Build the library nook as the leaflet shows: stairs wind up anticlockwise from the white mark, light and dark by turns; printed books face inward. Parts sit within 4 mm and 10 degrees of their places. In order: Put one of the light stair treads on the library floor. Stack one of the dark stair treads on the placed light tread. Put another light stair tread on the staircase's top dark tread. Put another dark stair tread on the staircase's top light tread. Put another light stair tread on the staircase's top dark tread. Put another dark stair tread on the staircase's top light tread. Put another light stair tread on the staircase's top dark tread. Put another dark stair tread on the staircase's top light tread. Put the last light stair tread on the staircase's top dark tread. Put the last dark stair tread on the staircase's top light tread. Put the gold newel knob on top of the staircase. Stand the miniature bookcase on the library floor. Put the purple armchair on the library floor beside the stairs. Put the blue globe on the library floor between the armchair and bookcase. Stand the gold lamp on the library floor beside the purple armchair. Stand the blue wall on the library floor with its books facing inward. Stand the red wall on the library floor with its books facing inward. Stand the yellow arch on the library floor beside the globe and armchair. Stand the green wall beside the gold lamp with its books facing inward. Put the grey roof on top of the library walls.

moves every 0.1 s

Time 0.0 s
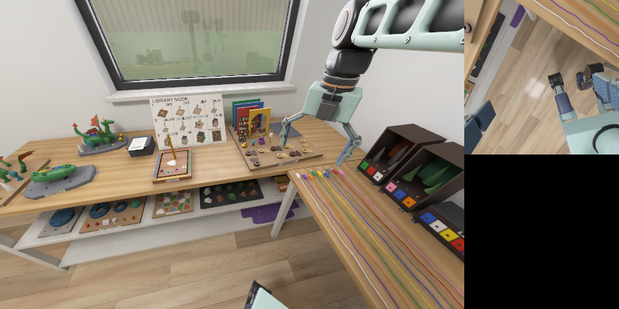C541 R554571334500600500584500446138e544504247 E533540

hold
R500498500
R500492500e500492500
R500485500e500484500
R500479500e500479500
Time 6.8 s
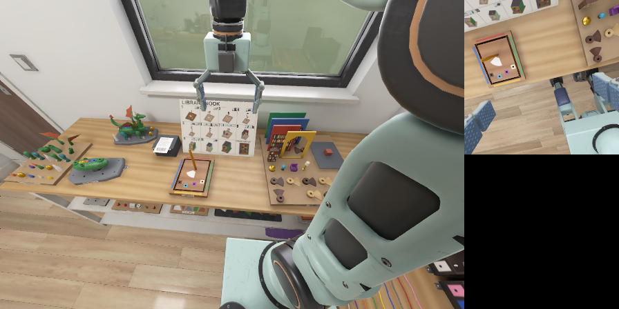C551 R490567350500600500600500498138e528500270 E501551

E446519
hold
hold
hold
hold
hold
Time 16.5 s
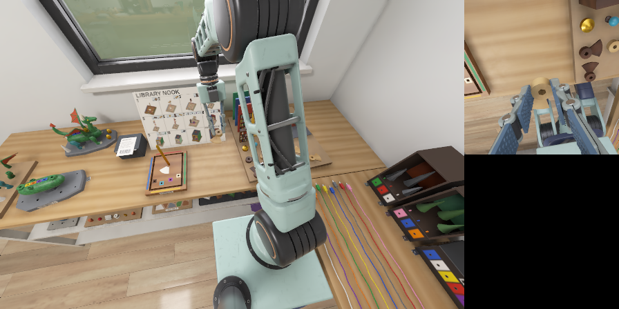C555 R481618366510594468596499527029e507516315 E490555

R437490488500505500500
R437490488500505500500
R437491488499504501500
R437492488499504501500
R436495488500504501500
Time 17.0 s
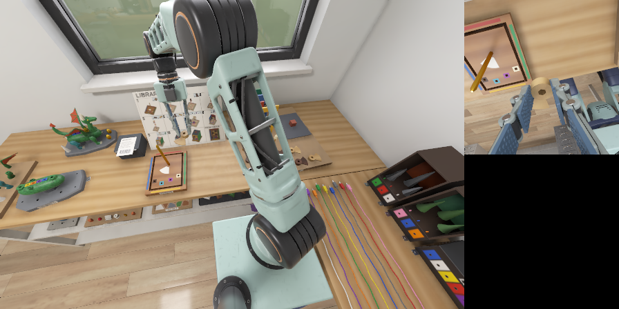C555 R447613359507594467598499519029e494521315 E490555

R437497487501503501500
R441501487500503501500
R447506489
R464511493500502501500
R480513496
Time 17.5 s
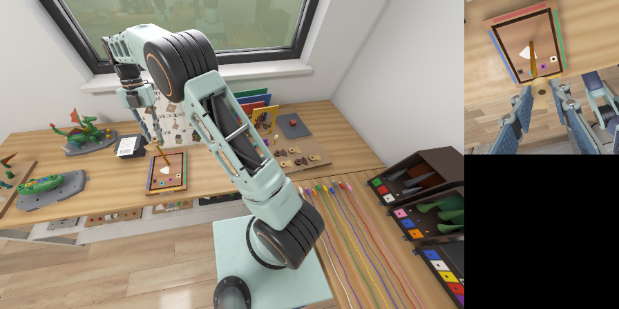C555 R421616354506594467599499515029e480533317 E490555

R493509499
hold
R500500501500500500500
hold
hold
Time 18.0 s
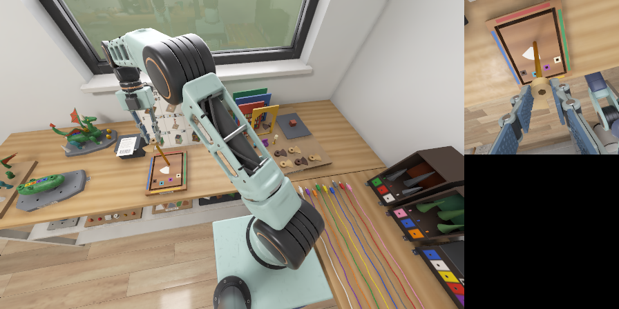C555 R420617354505594467599500514029e478534318 E490555

R499506500500499500500
R499511501500498500500
R499509501
hold
hold
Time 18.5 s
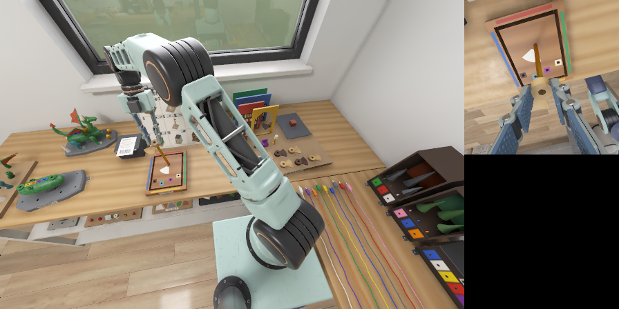C555 R419621354506594467599500516029e477536318 E490555

hold
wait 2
R500502500
R500507500
R500514499
R500524500
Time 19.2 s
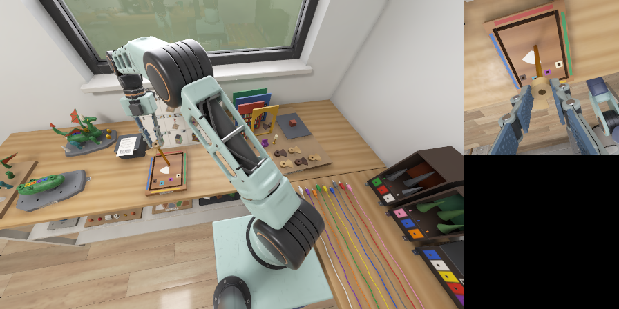C555 R419625354506594467599500516029e477536319 E490555

R500533500
R500539500
R500542500
R500543500
R500543500
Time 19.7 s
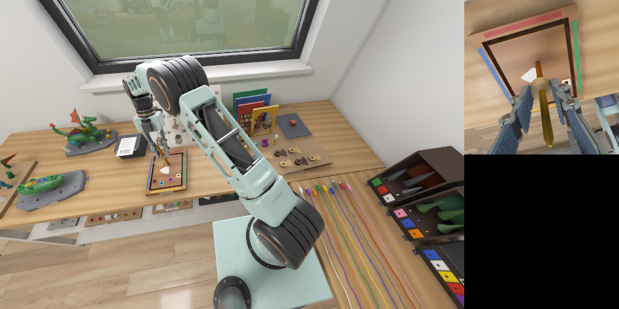C555 R419647354506594466599500516029e474544322 E490555

R500540500
R500536500
R500528500
R500519500
R500509500
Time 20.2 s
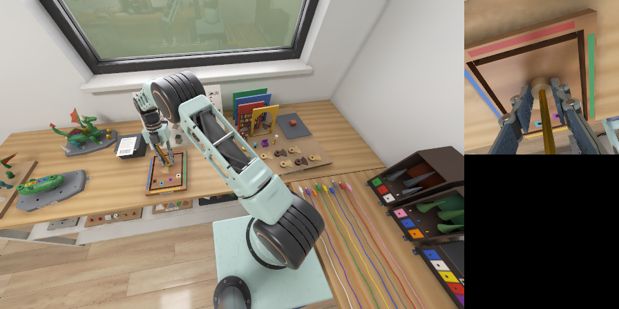C555 R419662354506594466599500516029e471553325 E490555

hold
hold
R500502500500500500515
hold
hold
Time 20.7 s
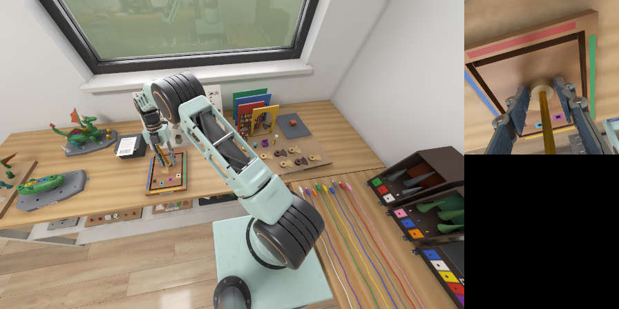C555 R419663354506594466599500516045e471553325 E490555

hold
hold
hold
R500487501
R500475502500499500500
R500466511500498500500
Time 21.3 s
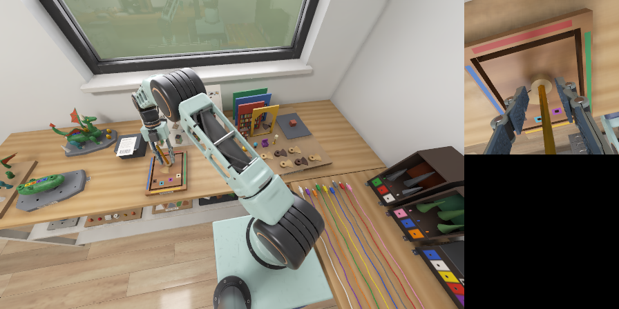C555 R419657354506594466599500517044e472550325 E490555

R501464522500497500500
R510459530500495500500
R522456530500492500500
R536460523500491500500
R548468514500490499500
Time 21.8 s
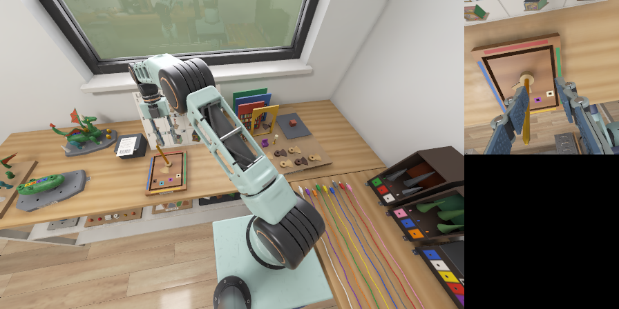C555 R428636367509594468596500528044e478546327 E490555

R556476505499490499500
R560482499500489500500
R561488495500488500500
R561492493500488499500
R561496493500488499500
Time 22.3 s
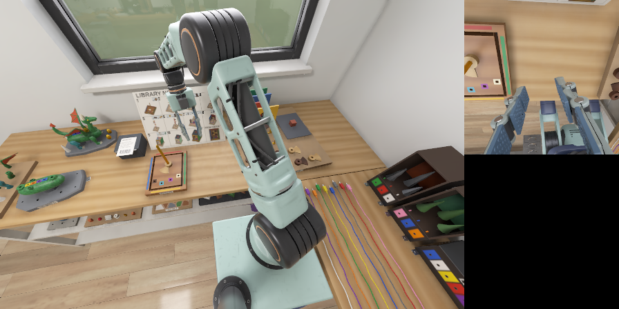C555 R460627367515594471588500547044e495526321 E490555

R560498492499487499500e523476484
R561500491499487499500
R560503491500487499500
R560504492500487500500
R560505492500486500500
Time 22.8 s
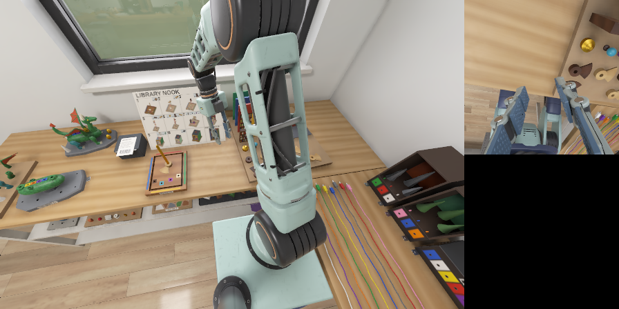C555 R493627363522594475574500567044e508514313 E490555

R559506493500486499500
R560508493500487499500
R559509494500488499500
R559510494500488500500
R560511494500487500500
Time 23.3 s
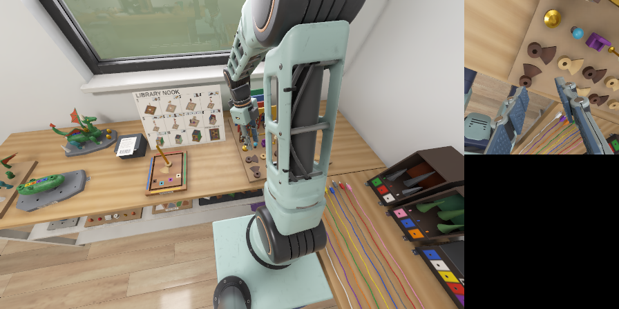C555 R525632359527595482556500583044e519508307 E490555

R560513495500488500500
R559515496500489499500
R559516497500489499500
R559518498500490499500
R559521499500491500500
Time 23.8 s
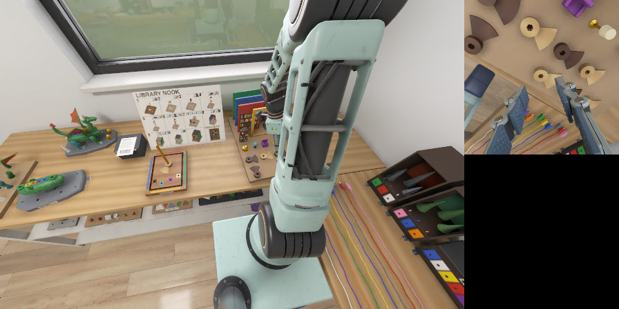C555 R557640357530595487537500593044e529508308 E490555

R554524500500492500500
R546524501501493499500
R532521501501496499500
R518517500501498499500
R507510500
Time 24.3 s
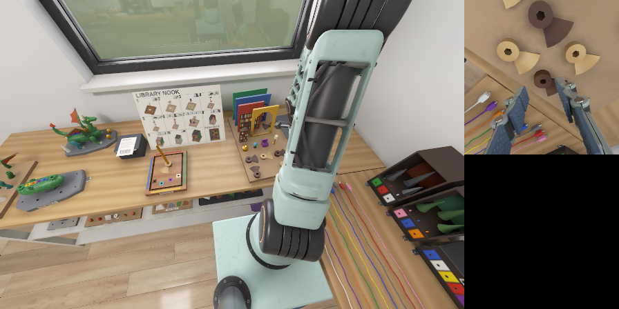C555 R579652357531595491528500596044e538514316 E490555

R502503500500499500500
hold
hold
R501507500
R503515500
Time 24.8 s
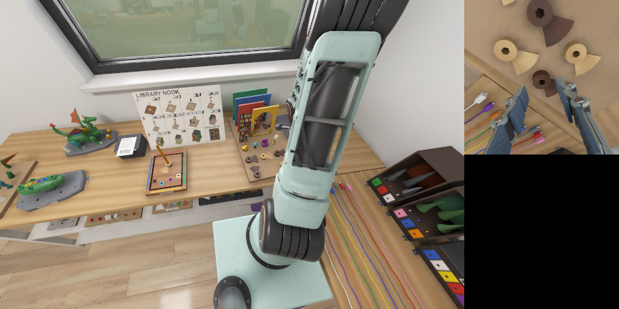C555 R580654357531595491527500596044e539515318 E490555

R505518499
R505517498
R505514498
R504511499
R502506500
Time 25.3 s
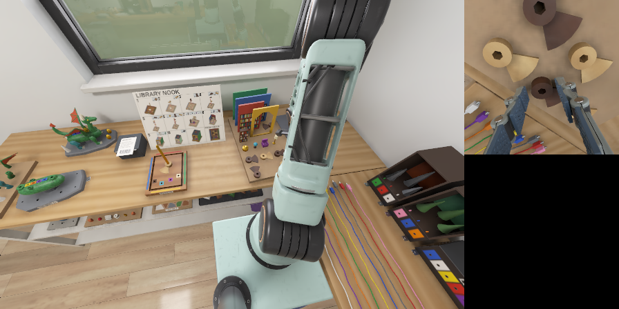C555 R582662356531595491527500596044e540520323 E490555

hold
R500500500
R500500500500500500476
hold
hold
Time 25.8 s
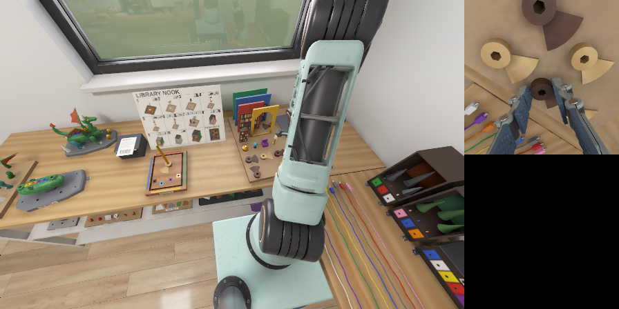C555 R582663356531595491527500596030e540520324 E490555

hold
hold
hold
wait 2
R495490500500501500500
R487479501500502500500
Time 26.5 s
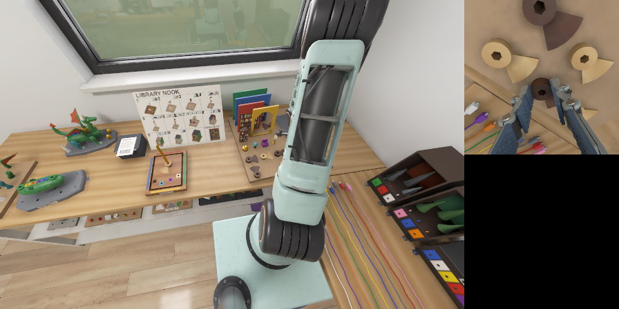C555 R581661356531595491528500596029e539519322 E490555

R469471501500504500500
R453470501500507500500
R444470501500509499500
R441473500499511500500
R439476499499512500500
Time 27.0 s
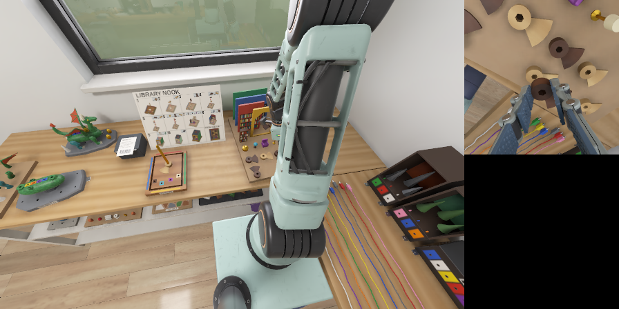C555 R557646357530594488540499592029e528510312 E490555

R439478499500513501500
R439479500500513501500
R440480499499514501500
R439482500499514500500
R439482500500515500500
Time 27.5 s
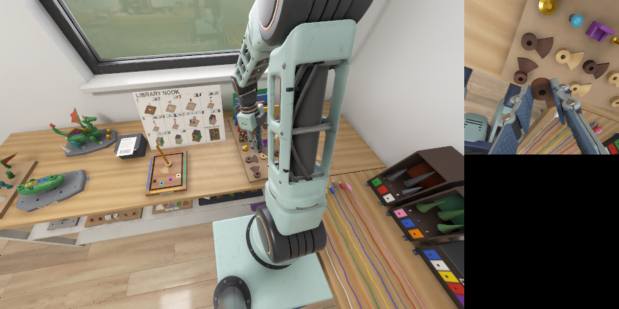C555 R524634356526594480561499579029e518508306 E490555

R440483499500515501500
R440484499500515501500
R439485500500514501500
R440485499499514500500
R440486499499515500500
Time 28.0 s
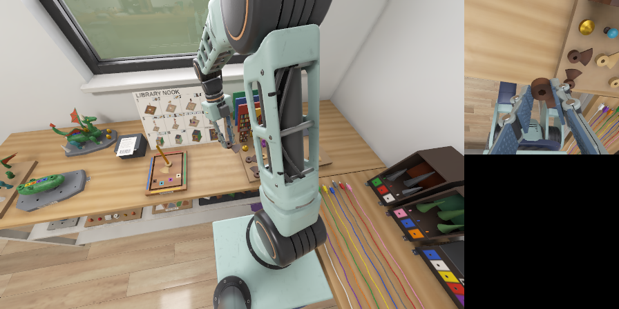C555 R492625355520594474580499560029e509511308 E490555

R438486499500515501500
R439487499500514501500
R438488499500513501500
R437490499500513501500
R436491499501512500500
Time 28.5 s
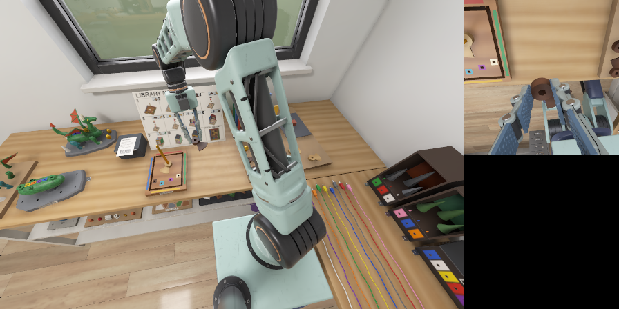C555 R458618355512594469593500537029e497517312 E490555

R436492499501511500500
R436495499500511501500
R440501499500510501500
R446506499500508501500
R461512499500505501500
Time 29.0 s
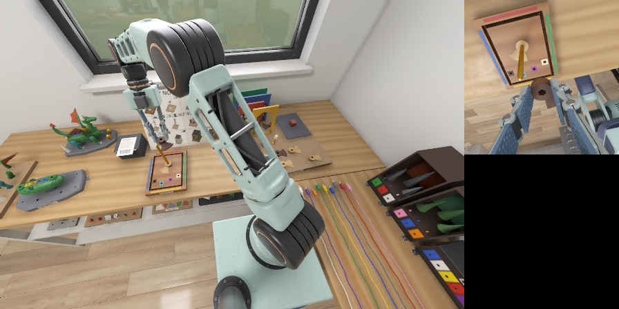C555 R425616354507594468598499519029e481531317 E490555

R478515500501503501500
R492510501
hold
hold
hold
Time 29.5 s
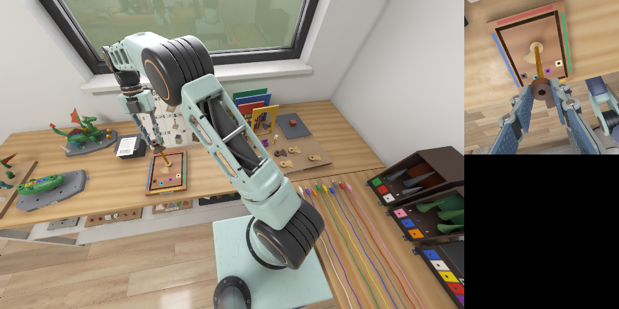C555 R419620354505595468599500516029e478535318 E490555

hold
R501502500500499500500
R501507500
R500513500
R500522500
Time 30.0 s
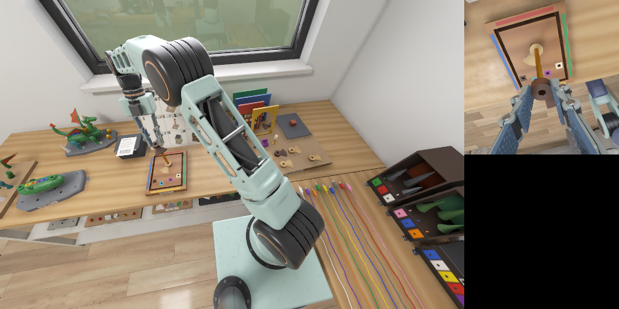C555 R419624354506595468599500517029e477535318 E490555

R500530500
R500537500
R500539500
R500540500
R500539500
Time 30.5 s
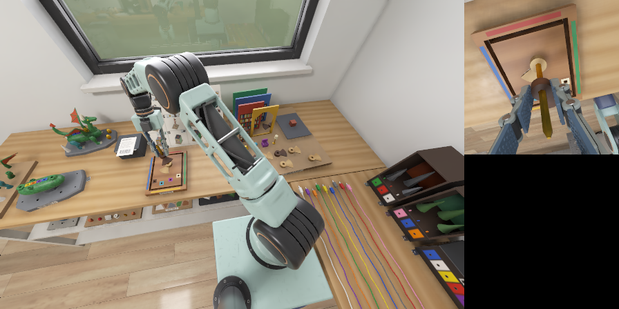C555 R419645354506595468598500517029e474542321 E490555

R500537500e491516504
R500532500
R500524500
R501516500
R501508500
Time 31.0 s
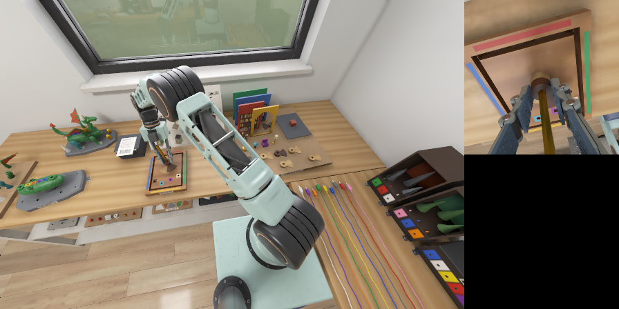C555 R419658354506595468599500517029e471549323 E490555

hold
hold
R500501500500500500515
hold
hold
hold
